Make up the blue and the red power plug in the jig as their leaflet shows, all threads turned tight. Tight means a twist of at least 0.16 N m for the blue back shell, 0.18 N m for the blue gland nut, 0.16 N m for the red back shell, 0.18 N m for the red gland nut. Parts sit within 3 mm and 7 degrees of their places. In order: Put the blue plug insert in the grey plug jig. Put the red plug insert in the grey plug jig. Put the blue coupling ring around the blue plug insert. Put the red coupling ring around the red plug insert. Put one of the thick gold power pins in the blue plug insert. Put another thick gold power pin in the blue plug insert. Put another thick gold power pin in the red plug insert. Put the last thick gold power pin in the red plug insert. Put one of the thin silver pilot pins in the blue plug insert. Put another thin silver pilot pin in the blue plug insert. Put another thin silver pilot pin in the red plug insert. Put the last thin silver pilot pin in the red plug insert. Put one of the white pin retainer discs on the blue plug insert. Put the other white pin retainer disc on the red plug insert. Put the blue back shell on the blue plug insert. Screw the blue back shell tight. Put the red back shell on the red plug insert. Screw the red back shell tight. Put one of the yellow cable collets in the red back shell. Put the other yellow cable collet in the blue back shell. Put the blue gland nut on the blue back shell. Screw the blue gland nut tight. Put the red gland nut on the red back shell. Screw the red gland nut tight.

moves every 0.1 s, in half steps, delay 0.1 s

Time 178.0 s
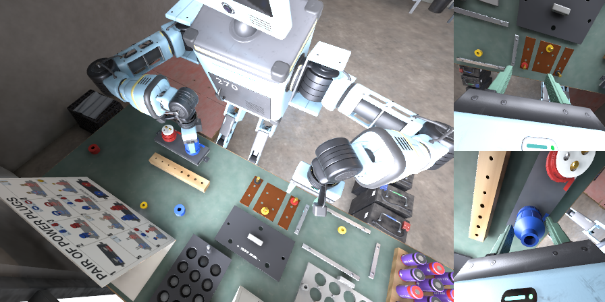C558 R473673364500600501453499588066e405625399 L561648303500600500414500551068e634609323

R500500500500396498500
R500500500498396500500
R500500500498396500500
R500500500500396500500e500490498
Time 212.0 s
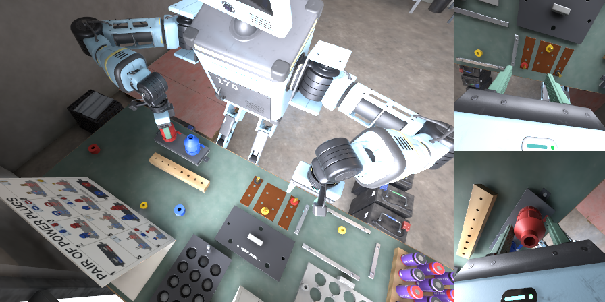C558 R448672380500600500451500587065e389608429 L561648303500600500414500551068e634608323

R500500500500394500500e498496502
R498500500500394500500
R500500500498396500500
R500502500500396500500e500496498
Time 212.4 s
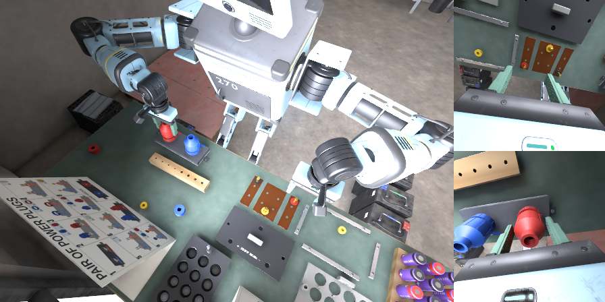C558 R448672380500600500404500527065e389608429 L561648303500600500414500551068e634608323

R500500500500396500500
R500498500500396500500
R500500500500396500500e498498502
R500502500500396500500
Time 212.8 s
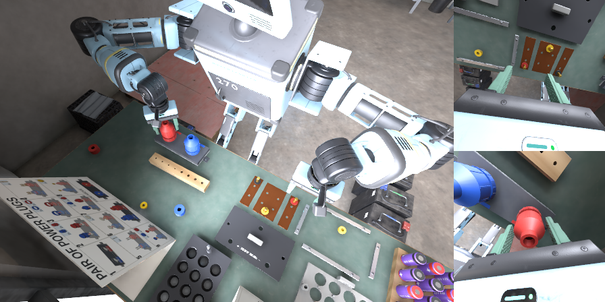C558 R448672380500600500413500451065e389608429 L561648303500600500414500551068e634608323

R500500500498396500500
R500500500498396500500e500496502
R500500500500396500500
R500500500500394500500
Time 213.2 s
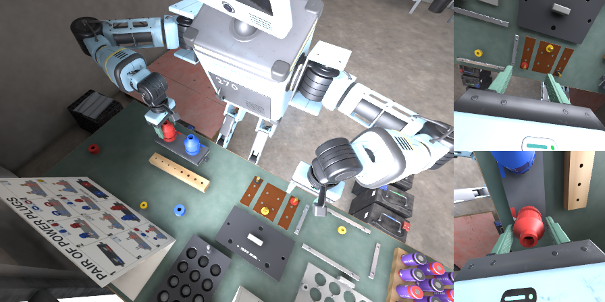C558 R448672380500600500472500404065e389607429 L561648303500600500414500551068e634608323

R500500500500394500500e498498502
R500500500500396500500
R500500500498396500500
R500500500498396500500e500496502
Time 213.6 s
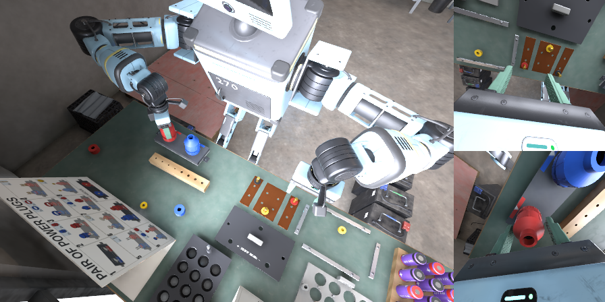C558 R448672380500600501549500413065e389608429 L561648303500600500414500551068e634608323

R500500500500396500500
R500500500500396500500
R500500500500396500500e498498502
R500500500498396500500
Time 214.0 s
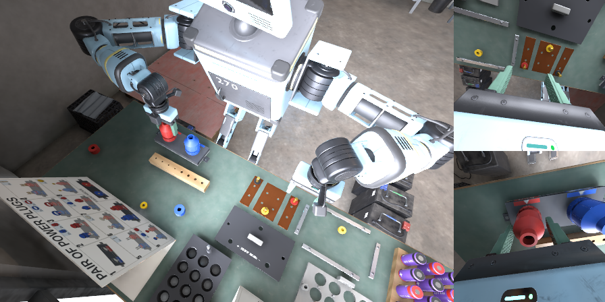C558 R448672380500600501596500473065e389607429 L561648303500600500414500551068e634608323

R500500500498396500500
R500500500500412500500e498496502
R500500500500452500500
R500500500500486500500
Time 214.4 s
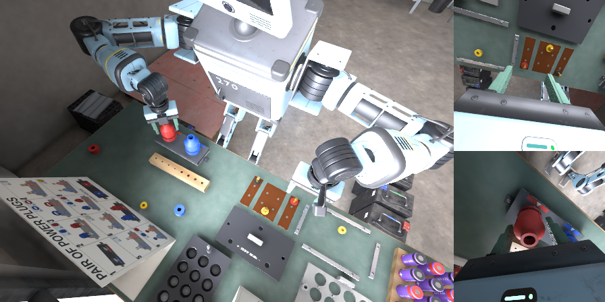C558 R448672380500600500592500540065e389606429 L561648303500600500414500551068e634608323

R500500500500498500500
R500500500500500500488
hold
hold
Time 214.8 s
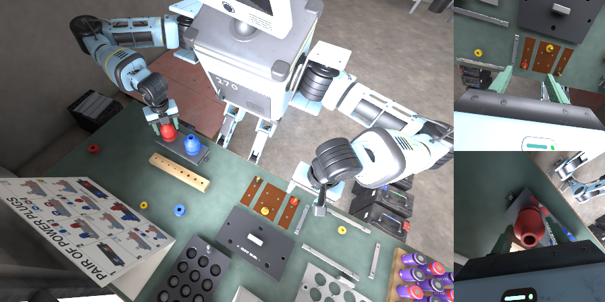C558 R448672380500600500591500542057e389607429 L561648303500600500414500551068e634608323

hold
R500500500500516500500
R500500500500556500496
R500500500500590500500
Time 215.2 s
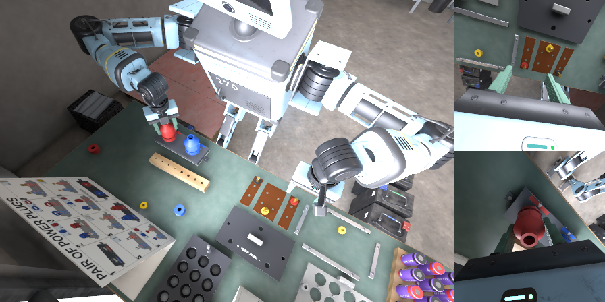C558 R448672380500600500595500532056e389607429 L561648303500600500414500551068e634608323

R500500500500604500500e502498498
R500500500500604500500
R500500500500604500500
R500500500500604498500e502500500
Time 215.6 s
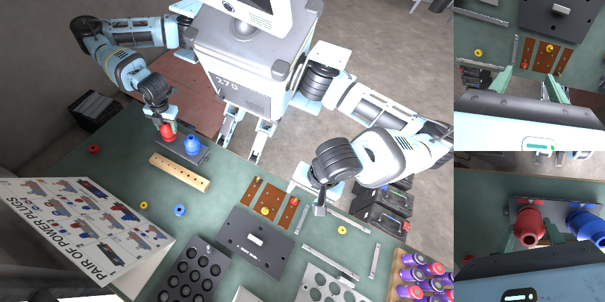C558 R448672380500600500591500458056e389607429 L561648303500600500414500551068e634608323

R502500500500604498500
R502500500502604500500
R502500498502606500500
R502500498500606498500e502498498
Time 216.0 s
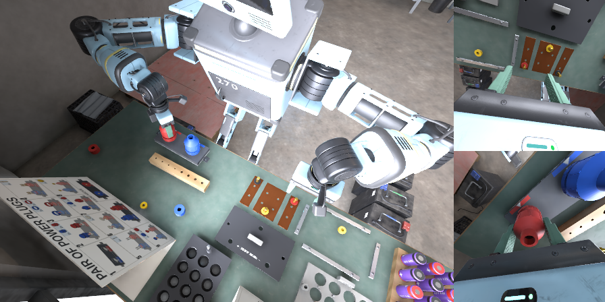C558 R448672380499600500535501406056e389608429 L561648303500600500414500551068e634608323

R502500500498604498500
R500500500500604500500
R500500500500604500500
R500500498500604500500e500498500
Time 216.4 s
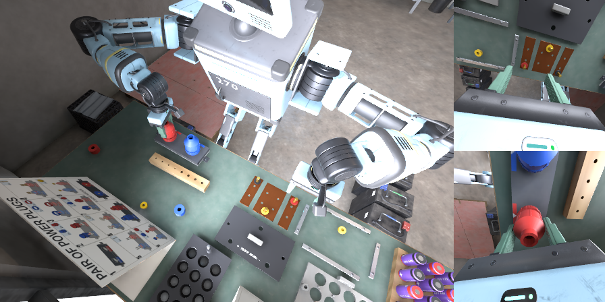C558 R448673380500600500458500409056e389608429 L561648303500600500414500551068e634608323

R500500498500604498500
R500500498500606498500
R502500500500606500500e498500502
R500500500500604500500
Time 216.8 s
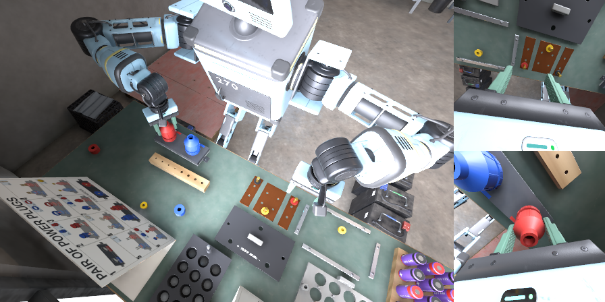C558 R448673380500600500406500466056e389608429 L561648303500600500414500551068e634608323

R500500500500604500500
R500500500500604500500e502500498
R500500498500604500500
R500500498500604500500
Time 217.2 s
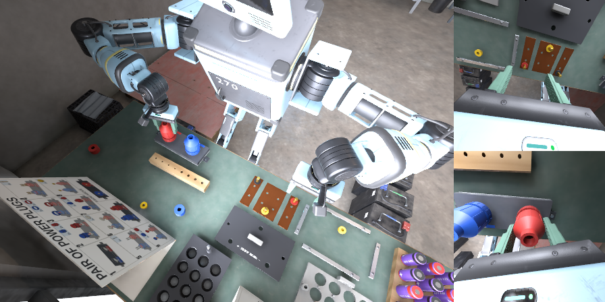C558 R448673380500600500409500542056e389608429 L561648303500600500414500551068e634608323

R500500498500604500500e498500502
R500500500500604500500
R500500500500606500500
R500500500500606500500e500500502
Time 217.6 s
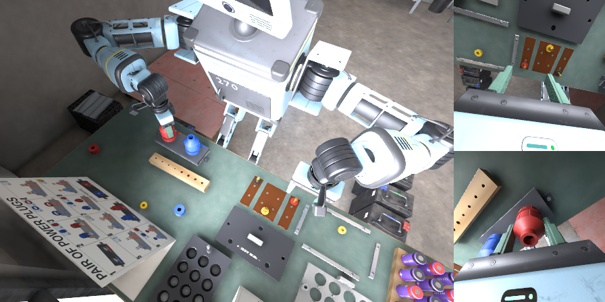C558 R448673380500600501465499594056e389609429 L561648303500600500414500551068e634608323

R500500500500604500500
R500500500500588500500
R500500500500548500500
hold
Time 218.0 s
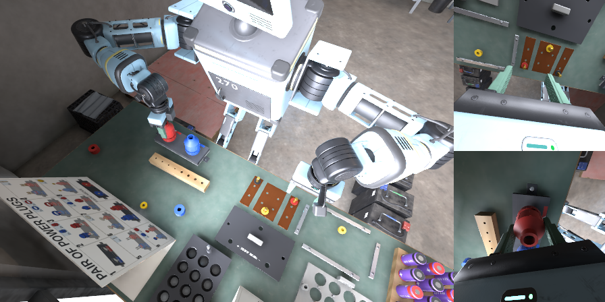C558 R448673380500600500532500595056e389609429 L561648303500600500414500551068e634608323

hold
R500500500500500500510
R500500500500500500509
hold
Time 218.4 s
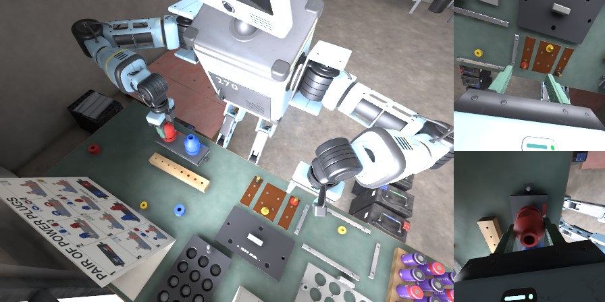C558 R448673380500600500534500594064e389609429 L561648303500600500414500551068e634608323

hold
R500500500500498500500
R500500500500466500500e500494500
R500500500500424500500
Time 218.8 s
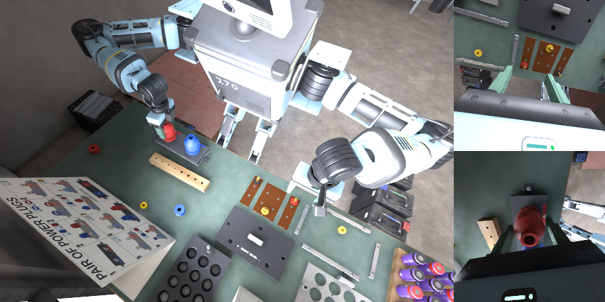C558 R448673380500600500525500597065e389609429 L561648303500600500414500551068e634608323

R500500500500400500500
R500500500498396500500e500496502
R500500500498396500500
R500500500500396500500
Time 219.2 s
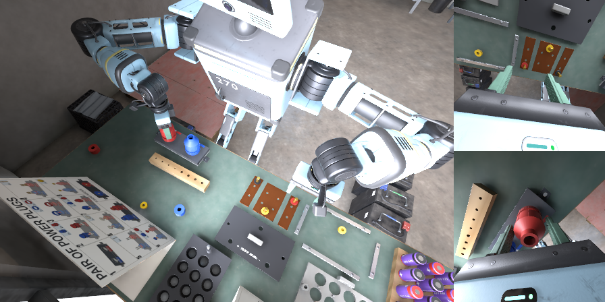C558 R448673380500600500451500587065e389608429 L561648303500600500414500551068e634608323

R500500500500396500500
R500500498500394500500e500494498
R500500500500394500500
R500498500500396500500
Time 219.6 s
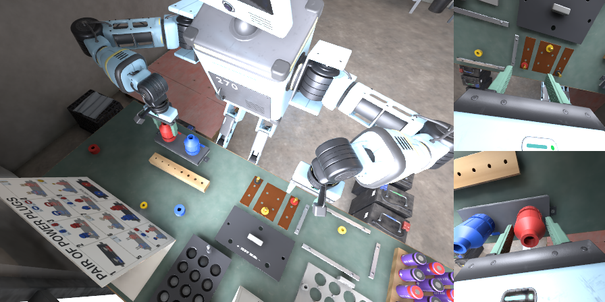C558 R448673380500600500403500526065e389608429 L561648303500600500414500551068e634608323

R500500500500396500500e500496498
R500500500500396500500
R500500500500396500500
R500500500500396500500e500498500
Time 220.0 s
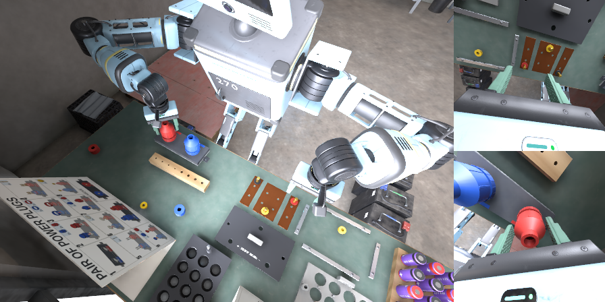C558 R448673380500600500413500451065e389608429 L561648303500600500414500551068e634608323

R500500500498396500500
R500500500498396500500
R500502502500396500500e500496500
R500500500500396500500
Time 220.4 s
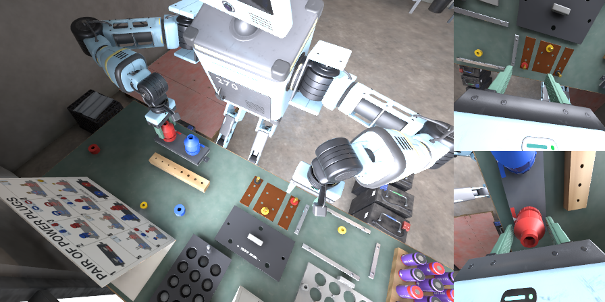C558 R448673380500600500473500404065e389608429 L561648303500600500414500551068e634608323

R500498500500396500500
R500500500500396500500
R500500500500394500500e498496502
R500500500498394500500
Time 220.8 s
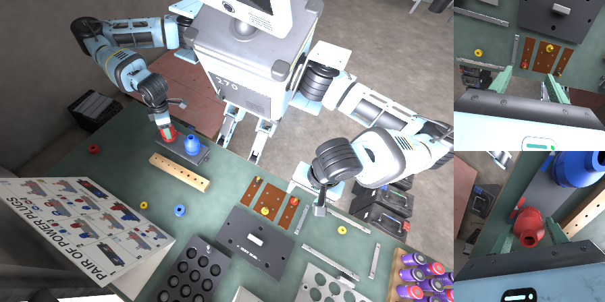C558 R448673380500600500550500413065e389608429 L561648303500600500414500551068e634608323

R500500500498396500500
R500500500500396500500e500496498
R500500500500396500500
R500500500500396500500
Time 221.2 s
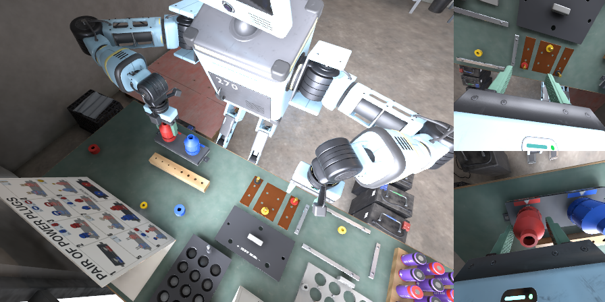C558 R448673380500600500596500473065e389607429 L561648303500600500414500551068e634608323

R500500500498396500500e500496502
R500500500498398500500
R500500500500430500500
R500500500500472500500
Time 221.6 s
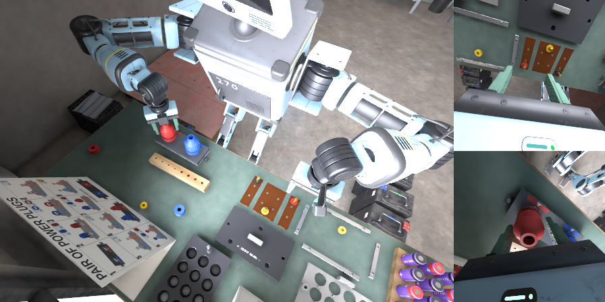C558 R448673380500600500592500540065e389607429 L561648303500600500414500551068e634608323

hold
R500500500500500500488
hold
hold
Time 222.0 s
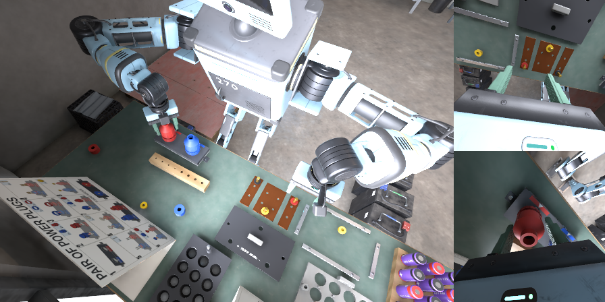C558 R448673380500600500590500543056e389607429 L561648303500600500414500551068e634608323

hold
R500500500500504500500
R500500500500536500496
R500500500500578500500e502498498
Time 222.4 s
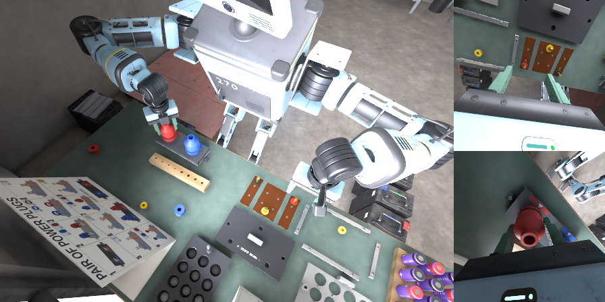C558 R448673380500600500595500532056e389607429 L561648303500600500414500551068e634608323

R500500500500600500500
R500500500500604500500
R500500500500604500500e500500500
R502500500500604500500
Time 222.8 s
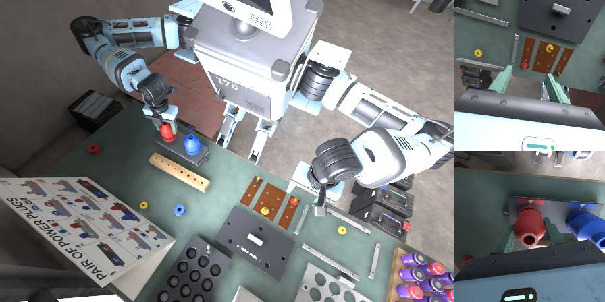C558 R448673380500600500591500458056e389607429 L561648303500600500414500551068e634608323

R502500500502604500500
R502500500502604498500e500500500
R502500500500604498500
R502500500500606500500
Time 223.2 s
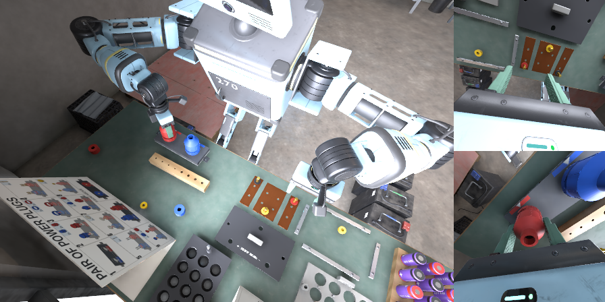C558 R448673380500600500535500406056e389607429 L561648303500600500414500551068e634608323

R502500500500606500500e503500496
R500500498500604498500
R500500498500604498500
R500500498500606500500e498500502
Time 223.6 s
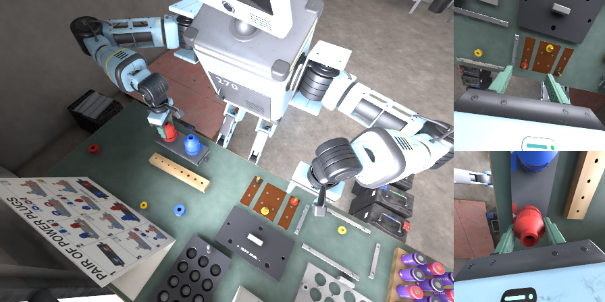C558 R448673380500600500458500409056e389608429 L561648303500600500414500551068e634608323

R502500500500606500500
R502500500500604500500
R500500500500604498500e502500500
R500500498500604498500
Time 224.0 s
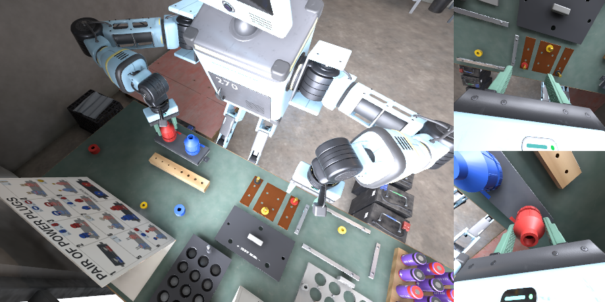C558 R448673380500600500406500466056e389608429 L561648303500600500414500551068e634608323

R500500498500606500500
R500502500500606500500
R500500500500604500500e497500504
R500500500500604500500
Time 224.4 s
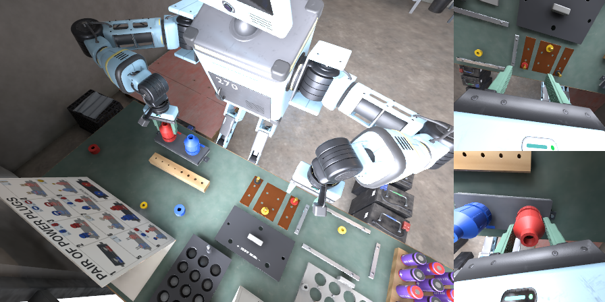C558 R448673380500600500409500542056e389609429 L561648303500600500414500551068e634608323

R500500500500604500500
R500500498500604500500e500500500
R500500498500606500500
R500500500500606500500
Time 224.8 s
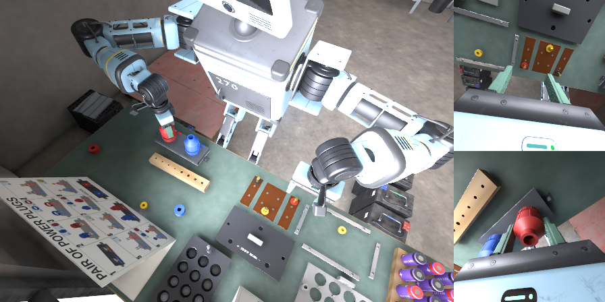C558 R448673380500600501466499594056e389609429 L561648303500600500414500551068e634608323

R500500500498604500500e499500504
R500500500498602500500
R500500500500570500500
R500500500500528500500
